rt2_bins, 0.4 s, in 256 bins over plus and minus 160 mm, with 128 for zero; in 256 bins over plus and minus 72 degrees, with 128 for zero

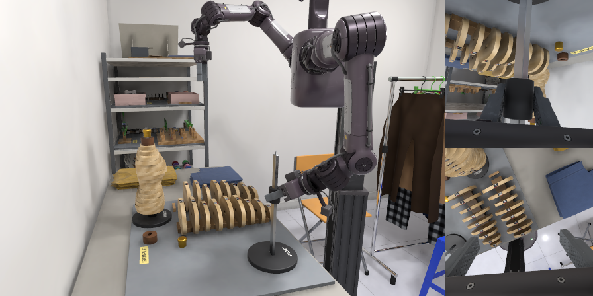R 515 -80 576, 0 0 -100, 0 -100 0, 110. L 223 369 226, 68 -52 -51, 61 79 0, 35. Base. Camera 287 1245 580, 10 -97 -23, -99 -10 0

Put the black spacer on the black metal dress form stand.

0 128 128 128 128 128 128 0 128 128 56 128 128 128 254 128 128 128
